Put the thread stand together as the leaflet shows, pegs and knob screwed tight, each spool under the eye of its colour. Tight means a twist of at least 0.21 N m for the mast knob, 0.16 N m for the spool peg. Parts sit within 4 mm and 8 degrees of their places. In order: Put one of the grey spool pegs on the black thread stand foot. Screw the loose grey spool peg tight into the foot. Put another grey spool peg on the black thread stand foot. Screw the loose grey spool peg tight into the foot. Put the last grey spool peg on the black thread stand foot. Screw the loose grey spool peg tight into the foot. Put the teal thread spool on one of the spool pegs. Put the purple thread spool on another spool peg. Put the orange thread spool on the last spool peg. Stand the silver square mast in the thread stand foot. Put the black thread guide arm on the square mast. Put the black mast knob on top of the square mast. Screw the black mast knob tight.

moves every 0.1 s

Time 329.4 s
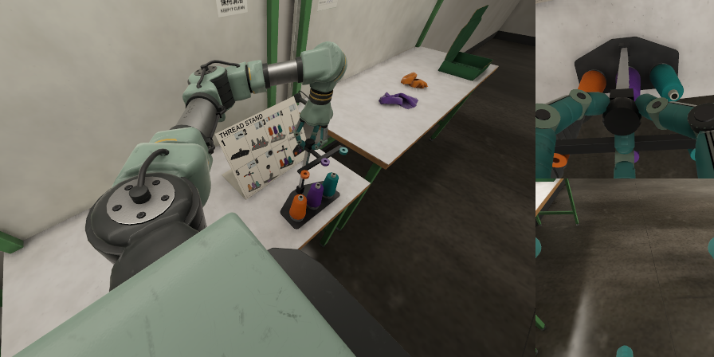C550 R664557211573534559541547422142t500418647i571541647m429541647e589535113 L536608375500600500554500584024t500519646i519488646m483490646e468559363 E550550

L499500500500578500500
L499499499500578500500
L498499499500578500500
L498499499500574500500e507519498
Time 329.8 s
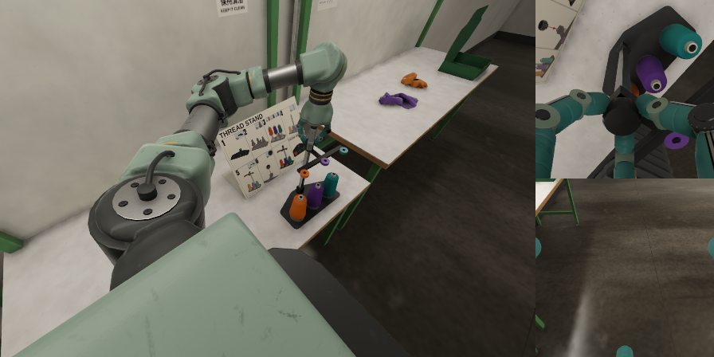C550 R664557211573534559541547422142t500418647i571541647m429541647e589535113 L536608375500600501598500517024t500519646i519488646m483490646e469564362 E550550

L498499500500555500500i478517486
hold
L499499500500514500500
hold
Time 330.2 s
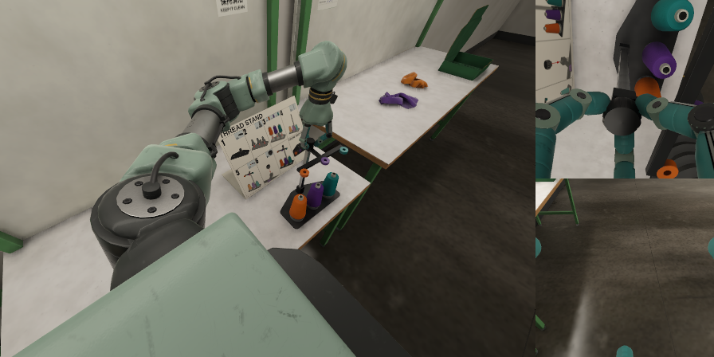C550 R664557211573534559541547422142t500418647i571541647m429541647e589535113 L536607375500600501598500480024t500519646i519488646m483490646e469567362 E550550

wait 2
Lt500487494i483513490m517509491
L499498500500499500500t500495498i494505497m506503497
L499497500500497500500t500501500i501500500m499500500
L499497500500493500500t500502500i502499500m499499500
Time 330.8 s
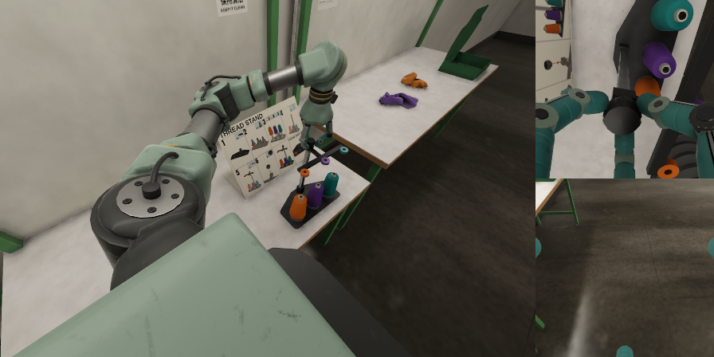C550 R664557211573534559541547422142t500418647i571541647m429541647e589535113 L536607375500600500598500481028t500521646i521487646m482489646e469567362 E550550

L499497499500482500500t500503500i502499500m498499500
L498497499500470500500t500503500i503498500m497498500
L499498499500454500500t500507500i505497500m494497500
L498499499500442500500i503499500
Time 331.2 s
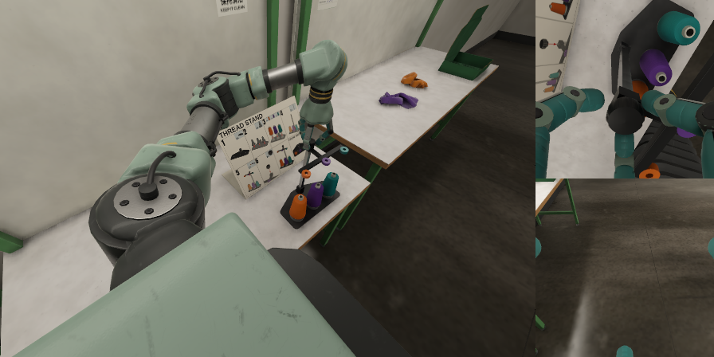C550 R664557211573534559541547422142t500418647i571541647m429541647e589535113 L536607375500600500599500513038t500527646i525485646m478487646e469565362 E550550

L499499500500433500500i501500500
L499499500500429500500
L499499500500428500500
L499498500500427499500
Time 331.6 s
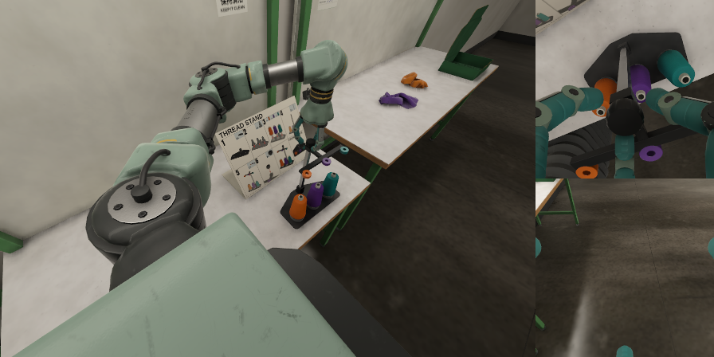C550 R664557211573534559541547422142t500418647i571541647m429541647e589535113 L536607375500600500564500577042t500529646i525485646m475486646e468560363 E550550

L499498499500427499500
L499498499500427499500
L499499499500427500500
L499499500500427500500
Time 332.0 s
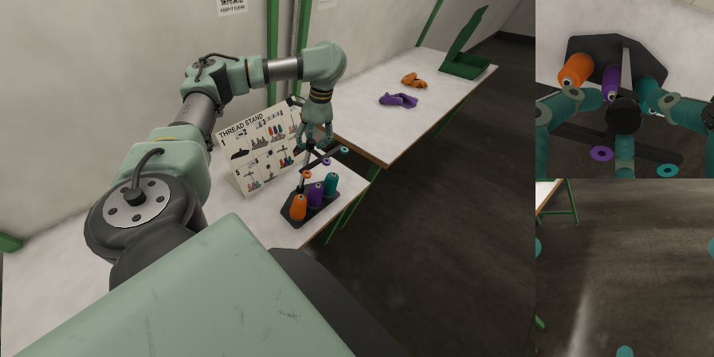C550 R664557211573534559541547422142t500418647i571541647m429541647e589535113 L536607375500600500492500600042t500529646i525486646m475486646e467555363 E550550

L499499500500427500500
L499499500500427500500
L498499500500427500500
L498499499500427499500
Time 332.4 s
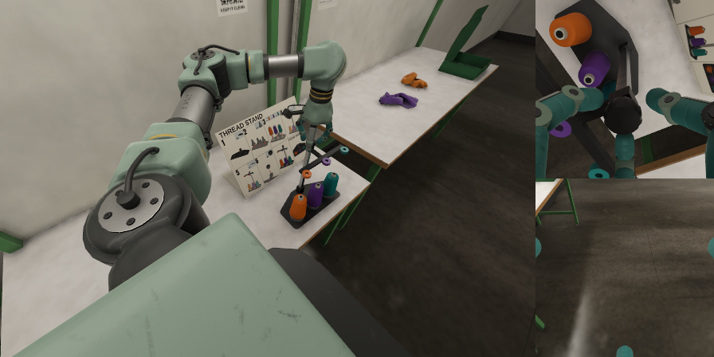C550 R664557211573534559541547422142t500418647i571541647m429541647e589535113 L536607375500600500424500565042t500529646i525486646m475486646e467551363 E550550

L498498499500427499500
L499498499500427499500
L499498500500427500500
L499499500500427500500
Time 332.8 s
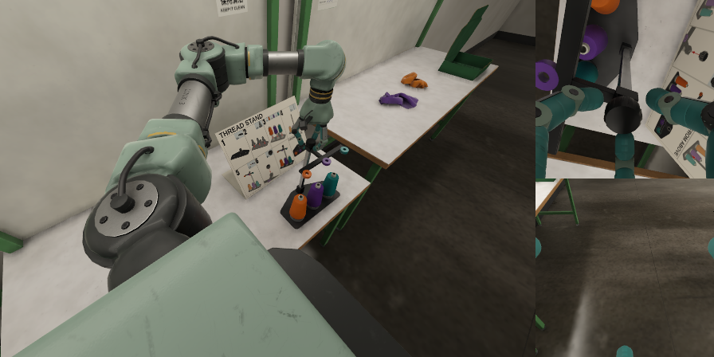C550 R664557211573534559541547422142t500418647i571541647m429541647e589535113 L536607375500600500400500494042t500529646i525486646m475486646e467547362 E550550

L499499500500427500500
L499499500500431500500
L499499499500449500500
L499499499500470499500
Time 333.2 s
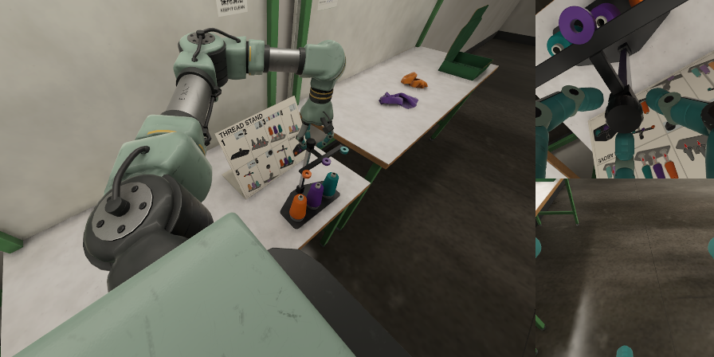C550 R664557211573534559541547422142t500418647i571541647m429541647e589535113 L536607375500600500426500432042t500529646i525486646m475486646e467543362 E550550

hold
hold
L499499500500499500500
hold
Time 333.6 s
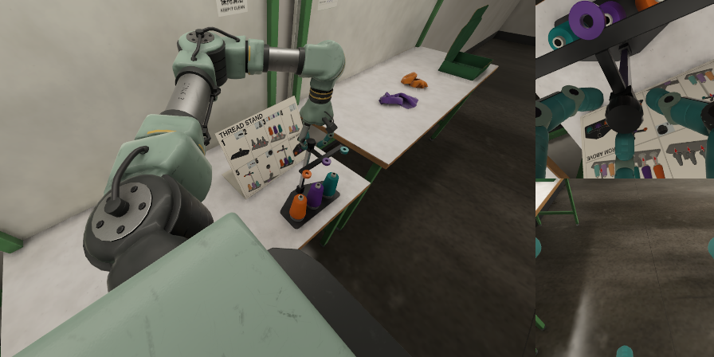C550 R664557211573534559541547422142t500418647i571541647m429541647e589535113 L536607375500600500431500428042t500529646i525486646m475486646e467542362 E550550

hold
Lt500497500i497502500m503502500
Lt500496500i496502500m504502500
Lt500496500i496502500m504502500
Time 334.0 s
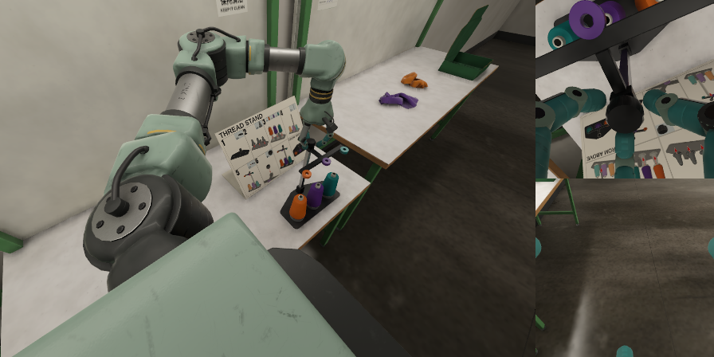C550 R664557211573534559541547422142t500418647i571541647m429541647e589535113 L536607375500600500431500428035t500526646i522487646m478487646e467542362 E550550

Lt500496500i496502500m504502500
Lt500496500i496502500m504502500
Lt500496500i496502500m504502500
Lt500501500i500501500m504503500
Lt500494497i492505496m508505496
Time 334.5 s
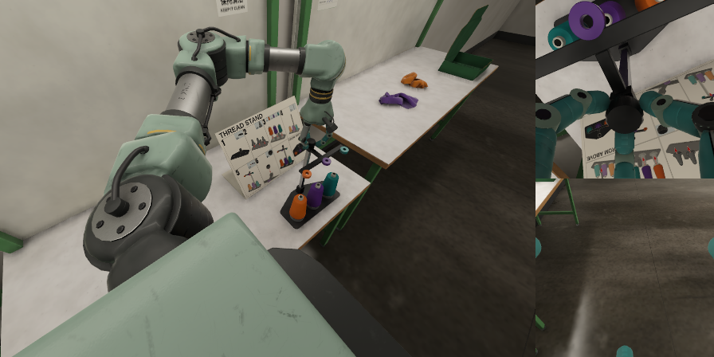C550 R664557211573534559541547422142t500418647i571541647m429541647e589535113 L536607375500600500431500428029t500524647i520489647m482489647e467542362 E550550

Lt500486494i482510491m516510491
Lt500485494i482510491m516509491
L498498499500503500500
L498498499500520500500t500487495i484509492
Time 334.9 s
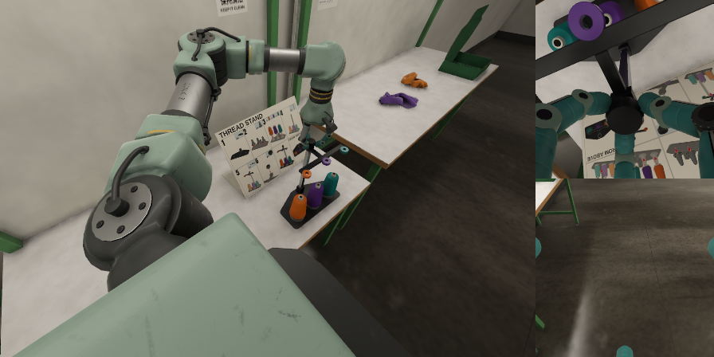C550 R664557211573534559541547422142t500418647i571541647m429541647e589535113 L536607375500600500430500429026t500521646i518489646m483490646e467542362 E550550

L498499499500541500500
L499499499500558500500
L499500500500566500500
L499500500500569500500
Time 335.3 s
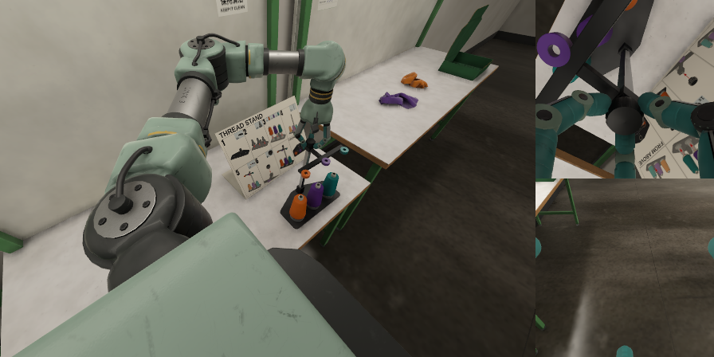C550 R664557211573534559541547422142t500418647i571541647m429541647e589535113 L536607375500600500402500478026t500521646i518489646m482490646e467545362 E550550

L499501500500570500500
L499500499500571500500
L499500499500571500500
L499500499500571500500t500486493i483512490m519510489
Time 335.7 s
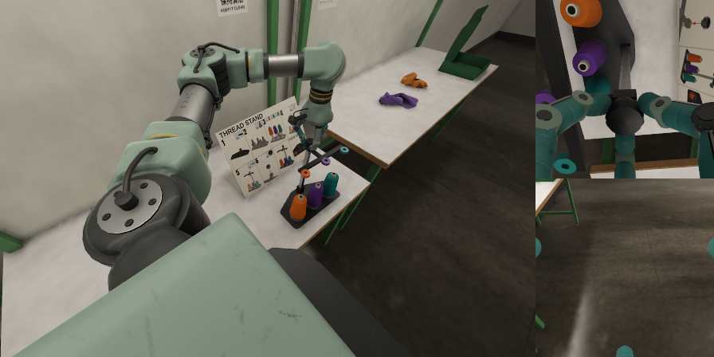C550 R664557211573534559541547422142t500418647i571541647m429541647e589535113 L536607375500600500414500551026t500521646i518489646m482490646e467550363 E550550

L499500500500571500500t500484492i481513488m521511487
L499500500500570500500t500486493i484512490m519510489
L499500500500570500500t500484493i481513489m520511488
L499500499500570499500t500482491i479514487m522512486
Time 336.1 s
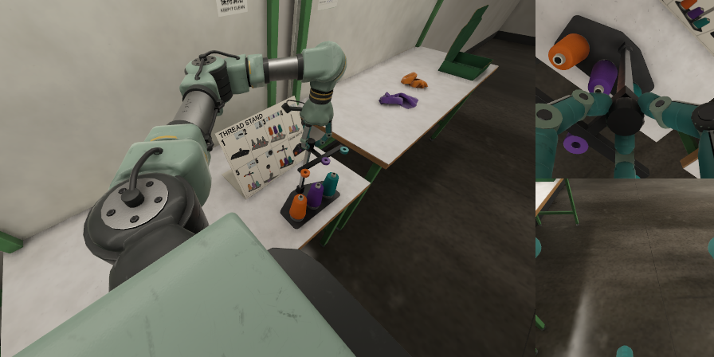C550 R664557211573534559541547422142t500418647i571541647m429541647e589535113 L536607375499600500471500596025t500521646i518489646m483490646e467554363 E550550

L499500499500567499500
L499500499500550500500
L499500499500530500500t500483492m522513486
hold
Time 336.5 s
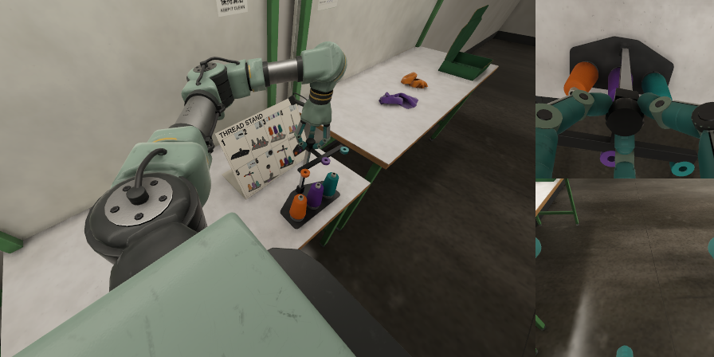C550 R664557211573534559541547422142t500418647i571541647m429541647e589535113 L536608375500600500522500598025t500521645i517490645m483490646e468557363 E550550

hold
hold
hold
L499500500500501500500
L499500500500510500500
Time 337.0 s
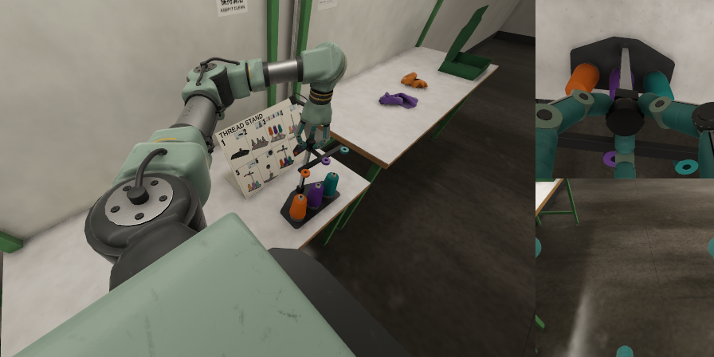C550 R664557211573534559541547422142t500418647i571541647m429541647e589535113 L536608375500600501525500597025t500521645i517490645m483490646e467557363 E550550

L499501500500520500500
L499502499499528500500
L499502499499532500500
L499502499499534500500
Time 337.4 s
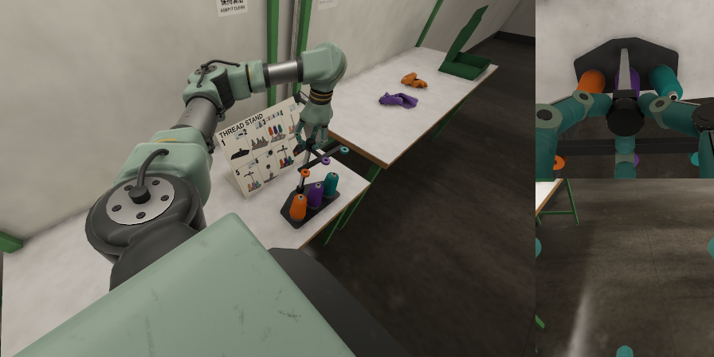C550 R664557211573534559541547422142t500418647i571541647m429541647e589535113 L536608375500600501547500588025t500521645i517489645m483490646e468559363 E550550

L499502499500535500500
L499502500500535500500i480514488m523512486
L499502499500535500500
L498502499499535500500
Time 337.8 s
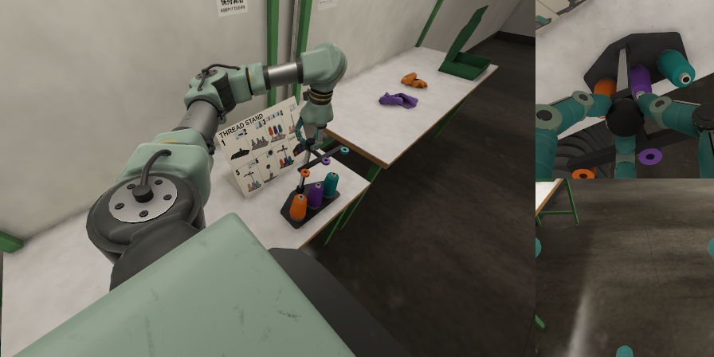C550 R664557211573534559541547422142t500418647i571541647m429541647e589535113 L536608375500600501575499566025t500521645i517489645m482491646e468561363 E550550

L499502499499535500500
L498502499499535500500i482516488
L499502499500535500500
L499501499500535500500i483518488m524508486
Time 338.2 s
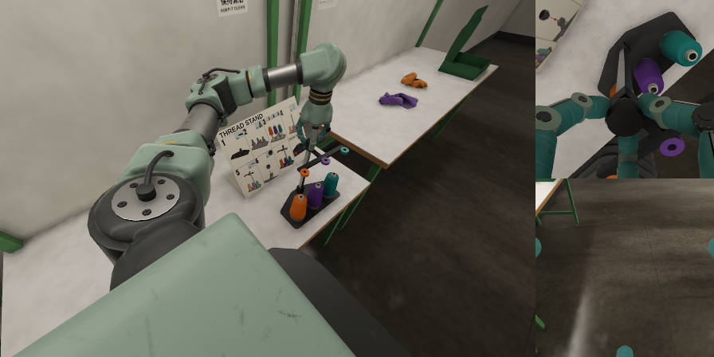C550 R664557211573534559541547422142t500418647i571541647m429541647e589535113 L536608375500600500594500534024t500521645i516487645m482494645e468563362 E550550

L499501499500533500500
L499501499500525500500i484520489m525505487
hold
hold
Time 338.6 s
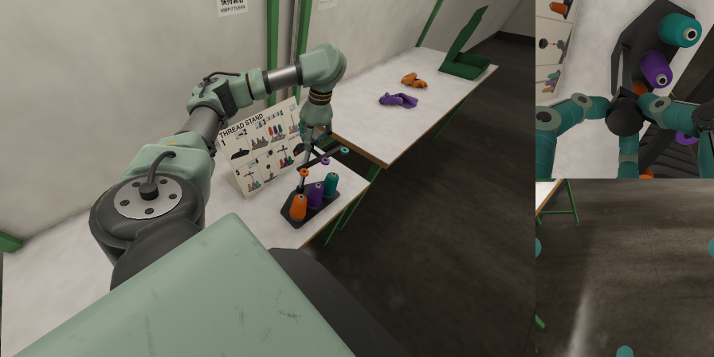C550 R664557211573534559541547422142t500418647i571541647m429541647e589535113 L536608375500600501600500506024t500521645i516487645m482494645e469565362 E550550

Li485521489m525503488
Lt500483492i485522488
L500501499499501500500
Li486523488m526502488
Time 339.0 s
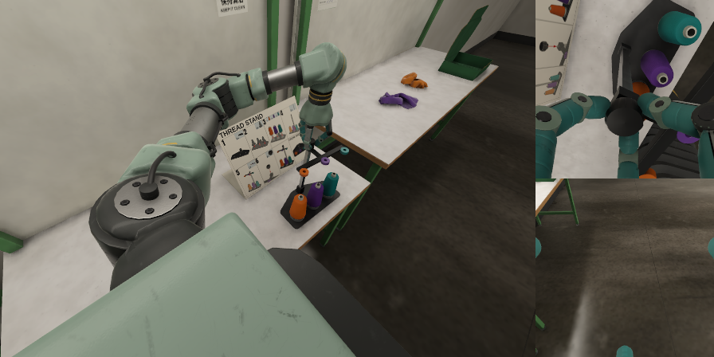C550 R664557211573534559541547422142t500418647i571541647m429541647e589535113 L536608375500600501600500504024t500521645i516487645m482494645e469565362 E550550

hold
L499501499500502500500
L499501499500509500500i485524488m525501488
L500501499500516500500
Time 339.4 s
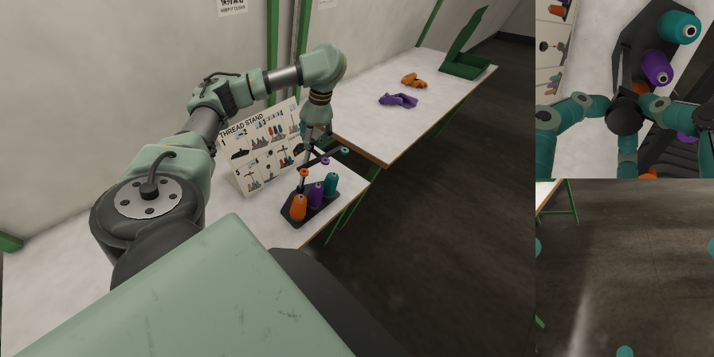C550 R664557211573534559541547422142t500418647i571541647m429541647e589535113 L536608375500600501600500502024t500521645i517488645m483494645e469565362 E550550

L500501499499523500500
L500501499499526500500i486524487m526500487
L500501499499528500500
L500502499500527500500
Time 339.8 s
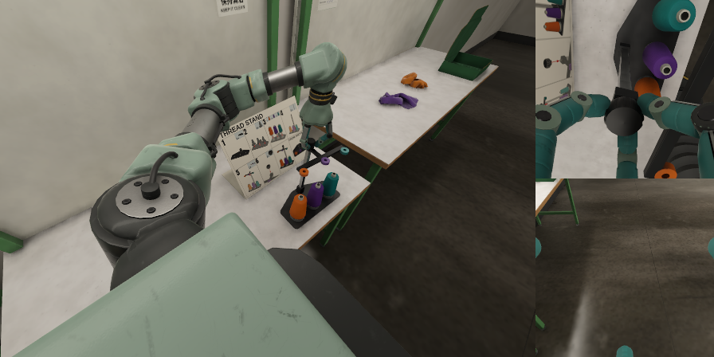C550 R664557211573534559541547422142t500418647i571541647m429541647e589535113 L536608375500600500598500478023t500520645i517488645m483493645e469567362 E550550

L500501499500521500500t499483492i486526487m526499488
hold
L499499500500496500500
hold
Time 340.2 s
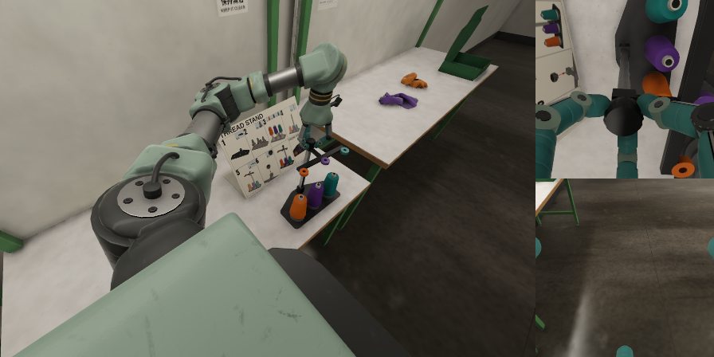C550 R664557211573534559541547422142t500418647i571541647m429541647e590535113 L536608375500600501593500464023t500520645i517488645m483493644e470568362 E550550

Lt499483492m526497489
hold
hold
L499499500
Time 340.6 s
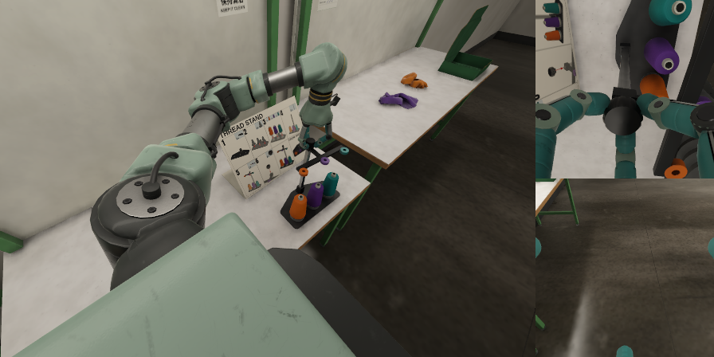C550 R664557211573534559541547422142t500418647i571541647m429541647e589535113 L536608375500600501595501470023t500520645i519488646m485492645e470567362 E550550

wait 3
Lt500488494i488519491m518499492
Lt500496498i496506498m505499498
Lt500501500i501500500m499500500
L500499500t500502500i502499500m499499500
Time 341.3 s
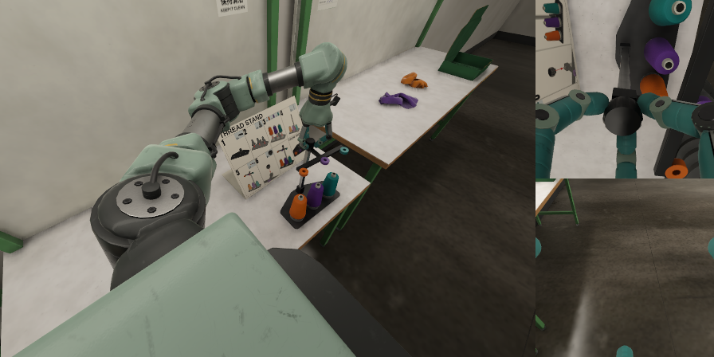C550 R664557211573534559541547422142t500418647i571541647m429541647e589535113 L536608375500600501595501470027t500521646i520487646m482492645e469567362 E550550

Lt500503500i503499500m498498500
Lt500504500i504499500m496497500
Lt500511501i510496500m488491501
Lt500510501i508496500
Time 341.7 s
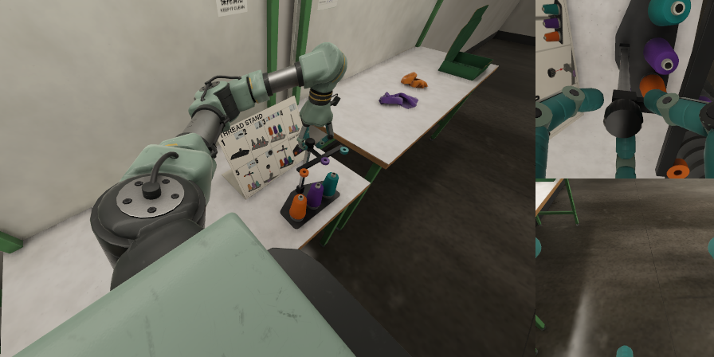C550 R664557211573534559541547422142t500418647i571541647m429541647e589535113 L536608375500600501595500469043t500530646i527484646m475486646e469567362 E550550

Lt500508501
hold
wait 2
L499498500
L499495500
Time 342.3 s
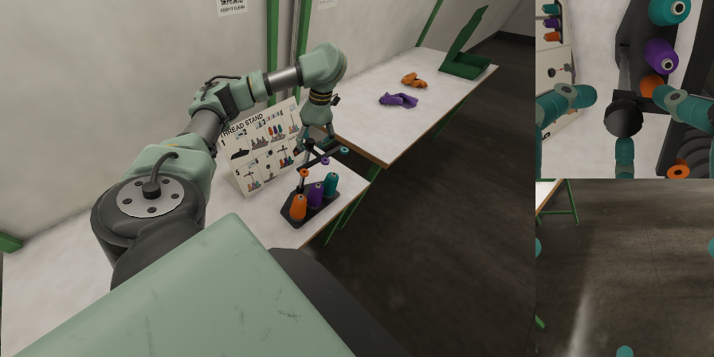C550 R664557211573534559541547422142t500418647i571541647m429541647e589535113 L536608375500600501595500469054t500535647i530482646m470483646e469567362 E550550

L498489500
L498480500501500499500
L494471501503500498500
L484469505510500493500
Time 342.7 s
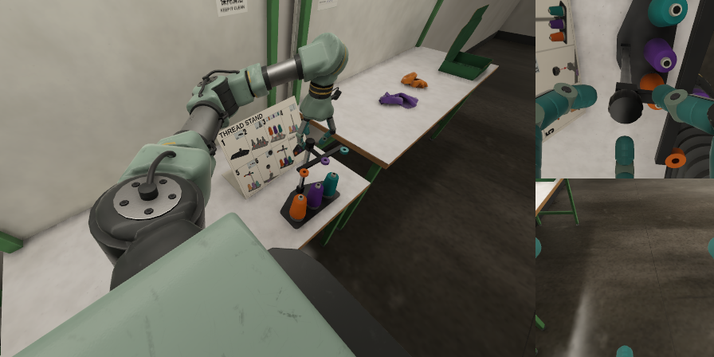C550 R664557211573534559541547422142t500418647i571541647m429541647e589535113 L536602375501600502595500469054t500535647i530482646m470483646e469564362 E550550

L472470508518500488500
L462476512524499484500
L456482514527499482500
L454488515528499482500
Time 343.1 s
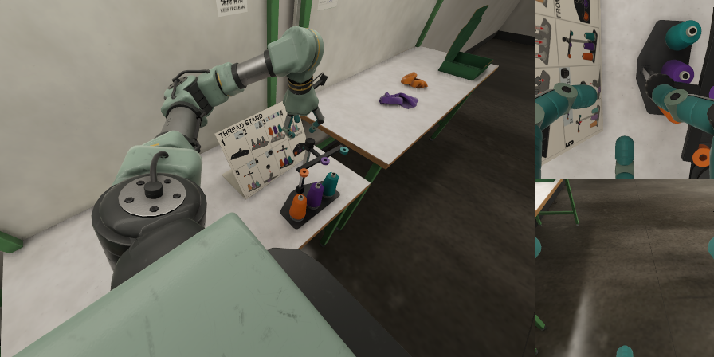C550 R664557211573534559541547422142t500418647i571541647m429541647e589535113 L525595380516595526595492469054t500535647i530482646m470482646e453564360 E550550

L454492516529500482500
L457496515528500483500
L461499514525501484500
L469500510521501487500
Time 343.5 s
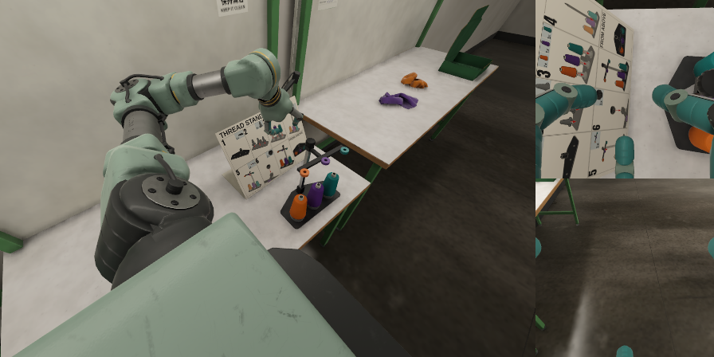C550 R664557211573534559541547422142t500418647i571541647m429541647e590535113 L513595385531580552593485467054t500535647i530482646m470482646e428562351 E550550

L476500507516501490500
L486500503510501494500
hold
hold
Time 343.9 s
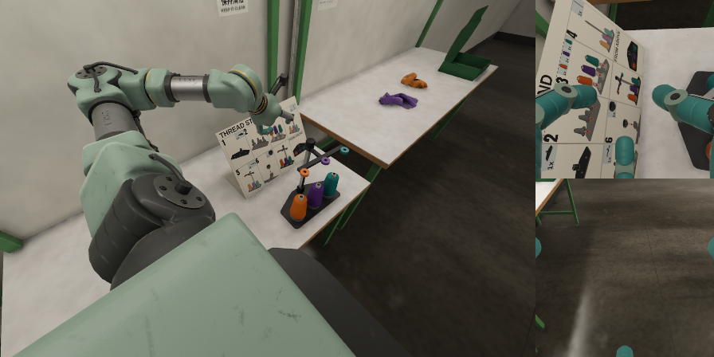C550 R664557211573534559541547422142t500418647i571541647m429541647e590535113 L509595387536571560592483464054t500535647i530482646m470482646e417553345 E550550

L499499500
hold
hold
hold
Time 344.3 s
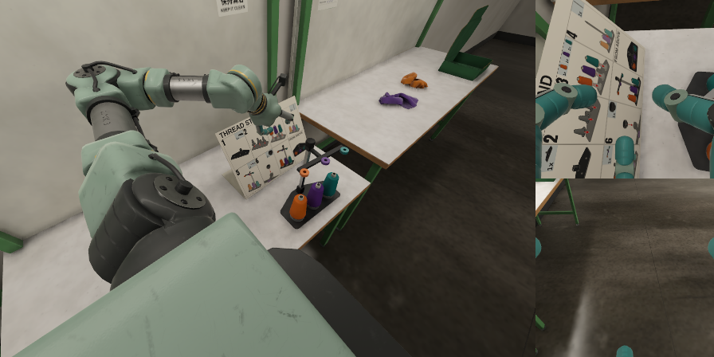C550 R664557211573534559541547422142t500418647i571541647m429541647e590535113 L508595387536571560592483464054t500535647i530482646m470482646e417552344 E550550

hold
hold
hold
hold
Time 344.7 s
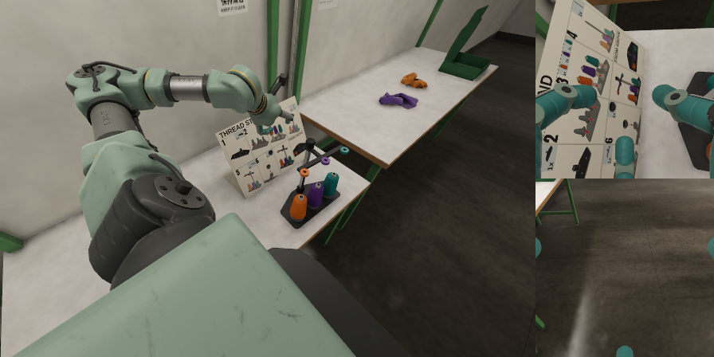C550 R664557211573534559541547422142t500418647i571541647m429541647e590535113 L508595387536571560592483464054t500535647i530482646m470482646e417552344 E550550

hold
hold
hold
hold
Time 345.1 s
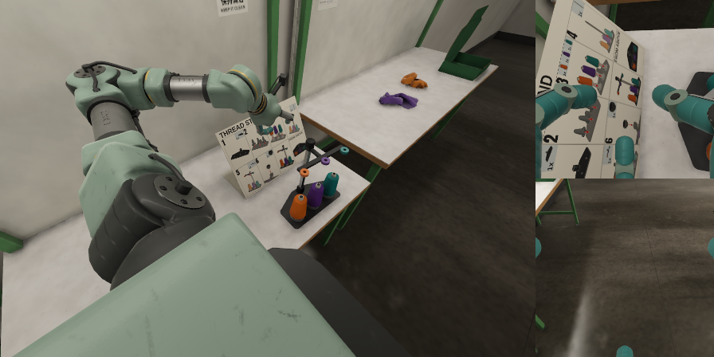C550 R664557211573534559541547422142t500418647i571541647m429541647e590535113 L508595387536571560592483464054t500535647i530482646m470482646e417552344 E550550

done
